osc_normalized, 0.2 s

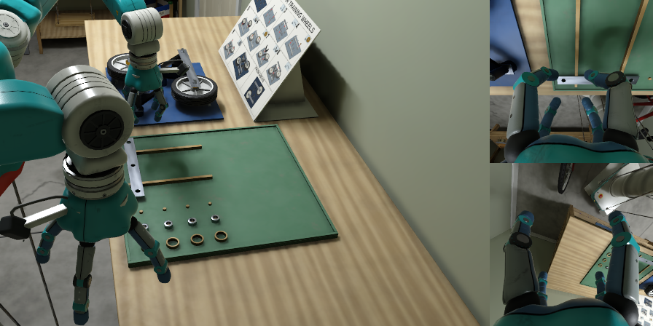R 460 -210 1175, -1 0 -100, -7 100 0, 126, tips 0 -73 123, 72 0 123, 0 72 123, -72 0 123. L 287 416 971, 0 1 -100, 95 -32 0, 55, tips 0 34 123, 34 0 123, 0 -34 123, -34 0 123. Base. Camera 666 -617 1677, -10 79 -61, 98 19 9

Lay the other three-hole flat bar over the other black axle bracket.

[0.000, 0.000, 0.000, 0.000, 0.000, 0.000, -1.00, 0.000, 0.000, 0.000, 0.000, 0.000, 0.000, 0.000, 0.000, 0.000, 0.000, 0.000, 0.000, -0.003, -0.247, -0.077, 0.000, 0.000, 0.000, 0.14, 0.000, 0.000, 0.000, 0.000, 0.000, 0.000, 0.000, 0.000, 0.000, 0.000, 0.000, 0.000, 0.000, 0.000, 0.000]
